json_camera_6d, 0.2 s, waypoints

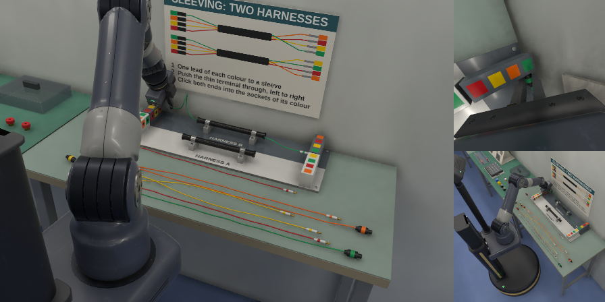R -191 -149 1376, 12 46 88, 34 -85 40, 15. Base. Camera 691, 6 -83 -55
{"arm": {"position": [-0.191, -0.149, 1.376], "rotation": [-0.933, -0.249, 0.258, 0.339, -0.851, 0.402], "gripper": 0.015}, "base": [0.000, 0.000, 0.000]}

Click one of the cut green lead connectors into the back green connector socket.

{"arm": {"position": [-0.198, -0.151, 1.378], "rotation": [-0.939, -0.241, 0.247, 0.326, -0.855, 0.403], "gripper": 0.000}, "base": [0.000, 0.000, 0.001]}
